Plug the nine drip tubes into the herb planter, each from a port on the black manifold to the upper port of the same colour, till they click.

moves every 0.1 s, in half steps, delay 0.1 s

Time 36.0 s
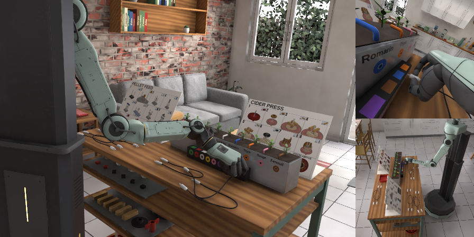C516 R573647560535593505573476436000t524542628i525567630m508554575r486552567e449591538

Ri503483489
Rt502517491
hold
hold
hold
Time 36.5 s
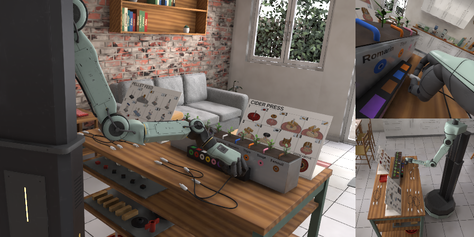C516 R572647560535593505573476436000t525543628i526568630m508554575r486552567e449591538

R506500511500508500500
R512498517500516500500
R513498518500516500500
R513498518500512500500
R515498517
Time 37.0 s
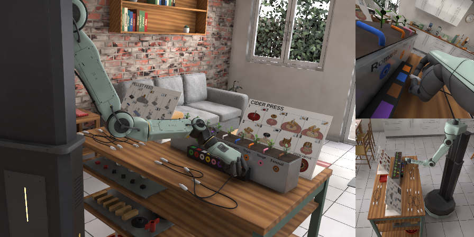C516 R574647561535594501565476428000t522543628i526568630m508554575r486552567e454588542

R513498515499502499500
hold
R509498508500498500500
R503498503500492500500
R498498496500486500500
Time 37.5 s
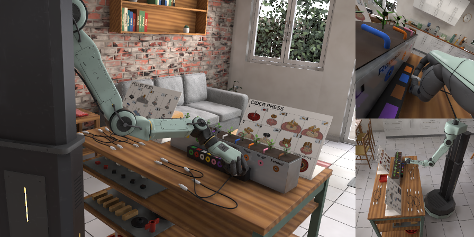C516 R574647562536593501566476429000t523543628i526567630m508554575r486552567e454588542

R497498494500490500500
R497498497500496500500t503515492i502484490
Rt502512494i501487492
Rt502514493i502485491
R498500496t502516492i503484491
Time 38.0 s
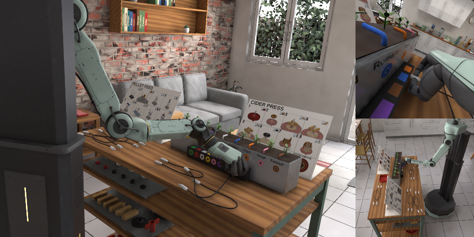C516 R574647562536593503570476433000t524542628i525567630m508554575r486552567e452589541

Rt501511495i502489494
Rt500502499i500498499
R499500499t500499500i499500500
Ri500501500
Rt500500499
Rt500500499i500501499
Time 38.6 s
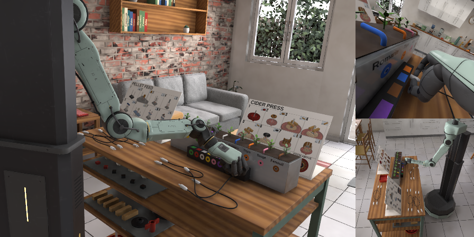C516 R574647562536593503570476433003t525540628i524569631m508554575r486552567e452589541

Rt500496500i499504499
R499500501t499492502i499510499m500499506r500498505
Rt498492501i499509500m500499507r500496508
Rt498497500i499505501m500500507r500497508
R500500500t499501499m500500507r500499506
Rt499502500m500499506r500500504
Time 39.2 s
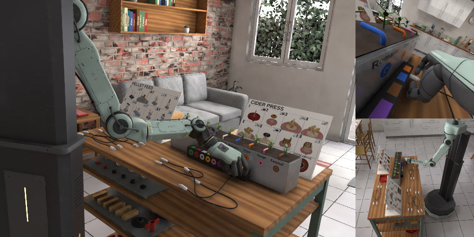C516 R574647562536593503570476433015t523533629i523579630m508554583r487549576e452589541

R497494500m500499505r500500503
R491480497t500501500
R480468498501496501500
R466462501502486504500
R452470504500474506500
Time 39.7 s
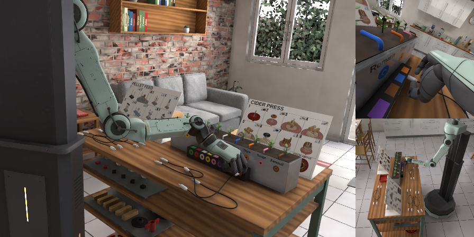C516 R570642561535594505572477434012t522534629i523579631m508552589r487549579e447592538

R444488510502464507500
R438500515503456511500
R435504518502452513500
R435504518500452511500
R437504520499450510500
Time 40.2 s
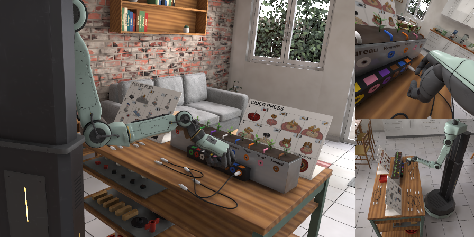C516 R553640565522596516593485466012t522535629i523579631m508552589r487549579e430597529

R437504520497450511500
R437504520497452511500
R438504521497452511500
R441504518495454511500
R445504517496458510500
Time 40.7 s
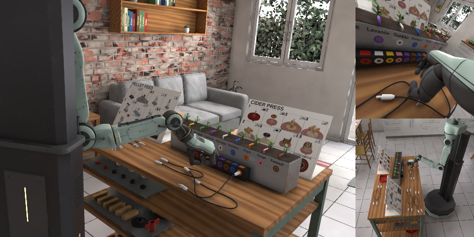C516 R535641571504598518599494512012t522535629i523579631m508552589r487549579e421598525

R455504515497466509500
R468504511496476507500
R479502508497484506500
R487502505500488503500
hold
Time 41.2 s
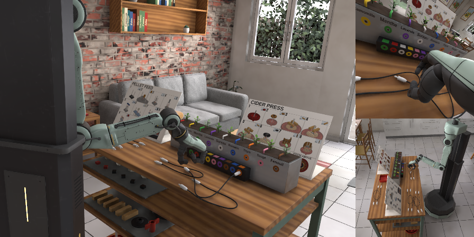C516 R525641574495599514593499537012t522535629i523579631m508552589r487549579e420598525

hold
hold
R497510509499502501500
R496522518497502500500
R494530527496504499500
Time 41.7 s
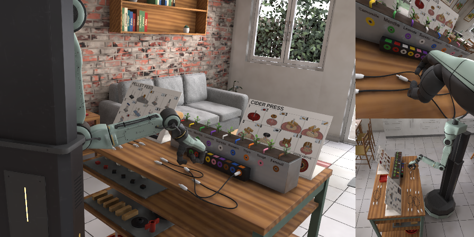C516 R524643575494599514593500537012t522535629i523579631m508552589r487549579e420598525

R491536530
R493540521499502499500
R497538509499502499500
R499530501
R499522501
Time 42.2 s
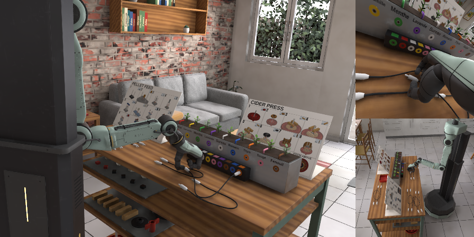C516 R522653580495599511594501535012t522535629i523579631m508552589r487549579e419598525

hold
R497506500
hold
hold
Rt500502500i500497500
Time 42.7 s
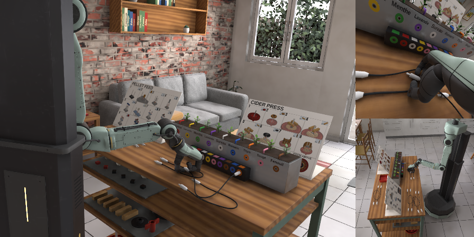C516 R523655580496599512594500535012t522535628i523578630m508552589r487549579e419598525

Rt500504500i501495500
hold
Ri501496500
Rt500502500i500496500
Ri500496500
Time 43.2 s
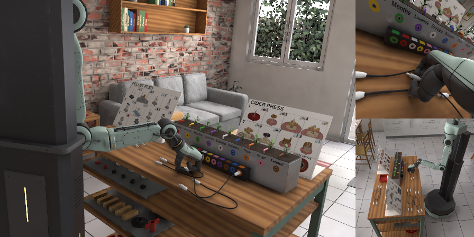C516 R523655580496599512594500535006t522538628i524574630m508552589r487549579e419598525

Rt500502500i500496500
Rt500502500i501496500
Rt500503500i501495500
Rt500504500
Rt500503499i500497499
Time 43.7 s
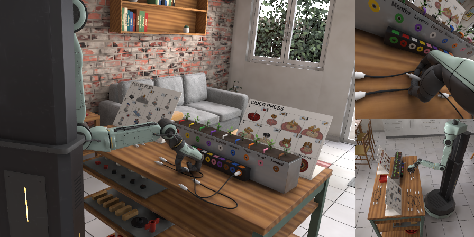C516 R523654580496599512594499535002t522541629i525570631m508552589r487549579e419598525

Rt501510495i502490494m500500497r500500497
Rt502517491i503483490m500500496
Rt502518491i503482490r500500496
Rm500500496r500500497
Rm500500496r500500497
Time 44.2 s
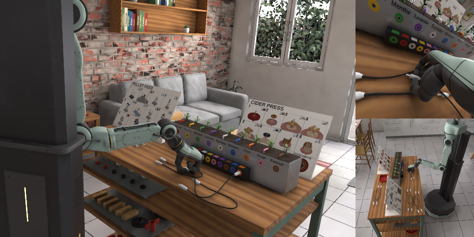C516 R523655580496599512594499535000t521543627i527568630m508553585r487549575e419598525

Rt504518491m500500496r500500497
Ri501483490m500500496r500501497
hold
Rm500500496r500501497
R497504500
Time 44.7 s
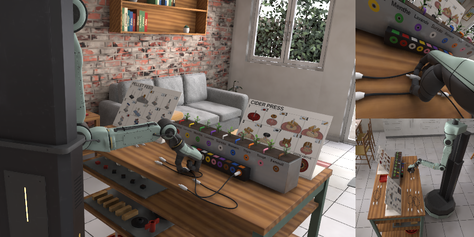C516 R523655580496599512594499535000t521543628i527568630m508553579r487550571e419598525

R499490499m500501497r500501497
R500472500500502503500
R518458495501512501500
R539452488500526500500
R558458483500540500500
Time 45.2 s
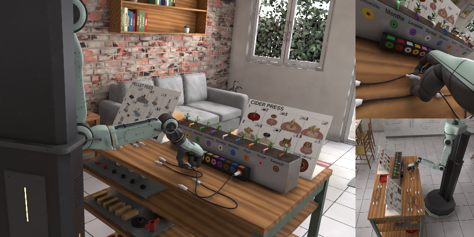C516 R527647579496599513597500525000t521543628i526568630m508554576r486551568e422598526

R569464480503548500500
R573466476503550500500
R572468474500550500500
R570470476500552500500
R572468477501552499500
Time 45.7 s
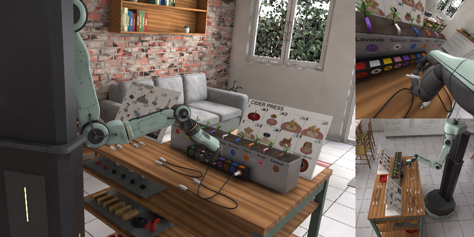C516 R546637573503599516597501478000t521543628i526568630m508554576r486551568e436595532

R572468477500550497500
R572468477499550499500
R572468477499552499500
R569468477500552497500
R563480480501544499500
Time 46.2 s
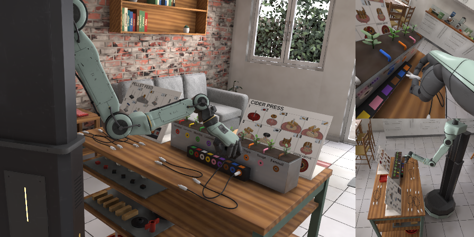C516 R567629566512598514575500434000t521543628i526568630m508554576r486551568e456588541

R556496487501536499500
R537512494499524499500
R517524502
R507524507
R503514506
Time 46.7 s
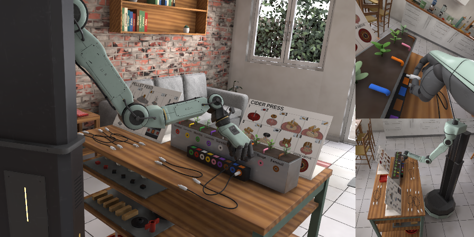C516 R576632565514598512562500422000t521543628i526568630m508554576r486551568e467581546

R503506503
hold
R500500500
hold
hold
R500500503500510500500
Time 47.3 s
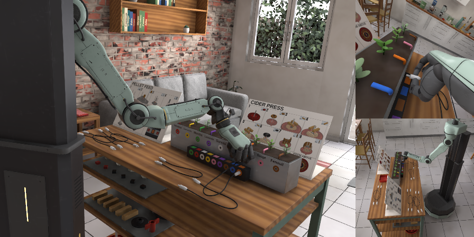C516 R576633566515598512562500422000t521543628i526568630m508554576r486551568e467581546

R504500504501518499500
R507498507501518499500
R507500507500514500500
R509500508500508500500
R507500507
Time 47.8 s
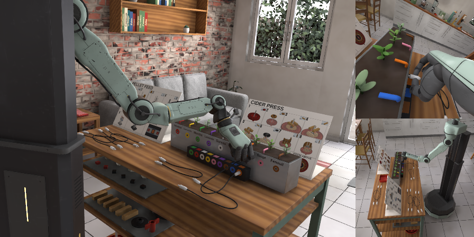C516 R578633567517598510551500414000t521543628i526568630m508554576r486551568e471577549

R506498506
hold
hold
R507498510500508500500
R512498517500516500500
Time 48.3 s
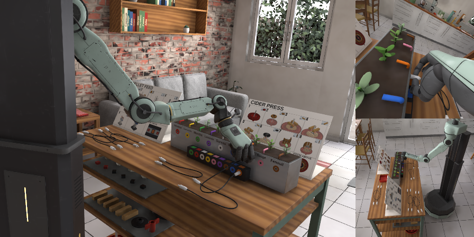C516 R579633568517598510548500412000t520543628i526568630m508554576r486551568e473576551

R515496519500514500500
R513496518500512500500
R515496517
hold
R509498511
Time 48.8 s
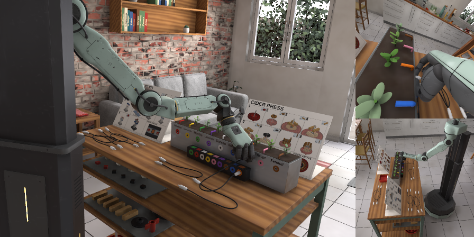C516 R580633570517598508540500408000t518544627i526568630m508554576r486551568e478571554

R507496510
R502496504500492500500
R497498497499484499500
R496498496499488499500
hold
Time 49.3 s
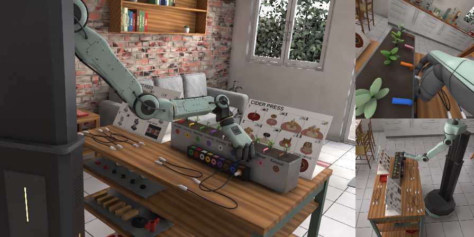C516 R580633569517598509546500411000t520544628i526568630m508554576r486551568e474574552

hold
R500498500500502500500
R501498501500506500500
R504496504500510500500
R506494506500510500500
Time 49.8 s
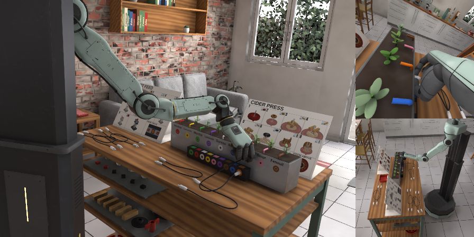C516 R580633570517598508542500409000t520544628i526568630m508554576r486551568e476572553

R507496504500506500500
R507498504
hold
R506500506
R506500508
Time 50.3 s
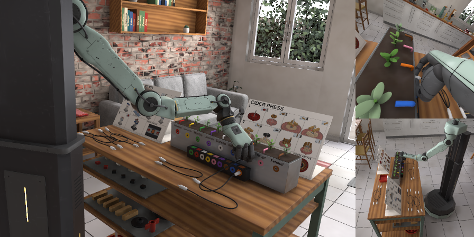C516 R580633570518598507540500408000t519544628i526568630m508554576r486551568e477571554

R504500510
hold
R504498510
hold
R506496511
hold
R507494510
R509494508t508517491i502482490r500501500
hold
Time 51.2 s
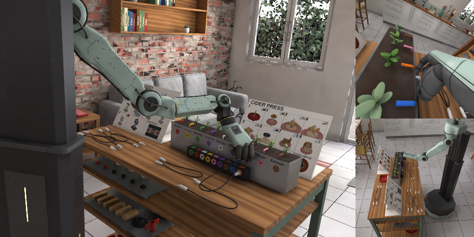C516 R580633570517598507539500408000t519544628i526568630m508554576r486551568e478571554

R509496511
R507498510500498500500
R500498503500492500500
R496500496500486500500
R496500496500488500500
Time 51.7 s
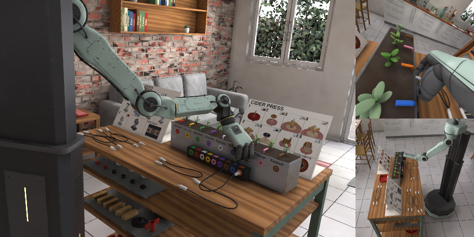C516 R580633570517598508543500410000t519544628i524568630m508554576r486552568e475573553

R496500496500496500500
hold
hold
Rt504514492i503486492
Rt502505498i501495498
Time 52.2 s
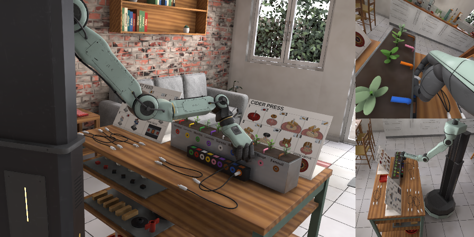C516 R580633569517598509547500412000t521543628i525568630m508554576r486552568e474574552

Rt500499500i499500500
Ri499501500
R499500499
Rt500500499i500501499
Rt500498499i499503499
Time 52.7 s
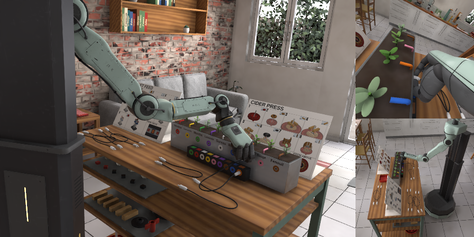C516 R580633569517598509547500411003t521540629i524570631m508554576r486552568e475574552

R499500501t501494500i499508500m500499504r500499503
Rt502491502i499509500m500498508r500499506
Rt501496500i499505500m500498509r500499506
Rm500500508r500499506
Rm500501506r500499505
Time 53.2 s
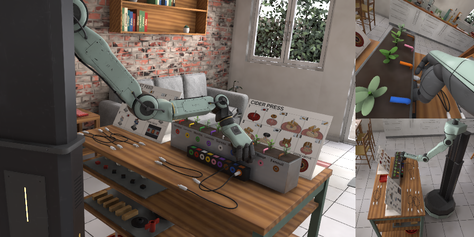C516 R580633569517598509546500411012t522534629i523579630m508551586r487550575e474574552

R500496500t501501500r500498505
R496482496
R489466492500498500500
R477466486500488500500
R467470480500476500500
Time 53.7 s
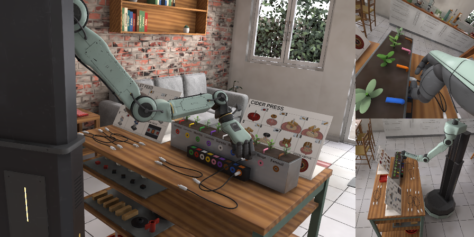C516 R577627568517598510550500413012t522535629i523579630m508552589r487548580e471577550

R461482474501464499500
R457494470501454499500
R454502470503448500500
R454502470504446498500
R453502471504446498500
